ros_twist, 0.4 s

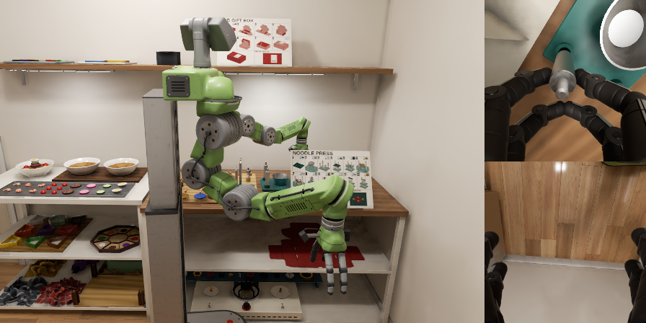R 379 -422 926, 0 0 -100, 0 100 0, 126, tips 18 -74 147, 18 74 147, -18 74 147, -18 -74 147. L 576 555 908, 0 -1 -100, -47 88 -1, 17, tips 18 14 147, 18 -19 147, -18 -5 142, -18 5 143. Base. Camera 31 -1218 1522, 11 95 -30, 99 -12 1

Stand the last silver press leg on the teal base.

right_twist: {linear: {x: 0.000, y: 0.000, z: 0.000}, angular: {x: 0.00, y: 0.00, z: 0.00}}
right_gripper: {position: 0.126}
right_thumb: {thumb_x: 0.000, thumb_y: 0.000, thumb_z: 0.000}
right_index: {index_x: 0.000, index_y: 0.000, index_z: 0.000}
right_middle: {middle_x: 0.000, middle_y: 0.000, middle_z: 0.000}
right_ring: {ring_x: 0.000, ring_y: 0.000, ring_z: 0.000}
left_twist: {linear: {x: 0.000, y: -0.001, z: -0.042}, angular: {x: 0.00, y: 0.00, z: 0.00}}
left_gripper: {position: 0.002}
left_thumb: {thumb_x: 0.003, thumb_y: 0.000, thumb_z: 0.000}
left_index: {index_x: -0.003, index_y: 0.000, index_z: 0.000}
left_middle: {middle_x: 0.000, middle_y: -0.003, middle_z: 0.000}
left_ring: {ring_x: 0.000, ring_y: 0.003, ring_z: 0.000}
cmd_vel: {linear: {x: 0.000, y: 0.000}, angular: {z: 0.000}}
